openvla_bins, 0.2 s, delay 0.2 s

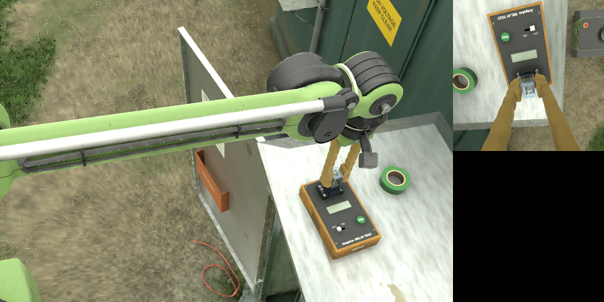R 213 49 886, 0 58 81, -94 28 -20, 19. Camera 847, 0 -58 -81

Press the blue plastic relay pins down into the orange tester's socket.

128 130 132 128 128 128 1
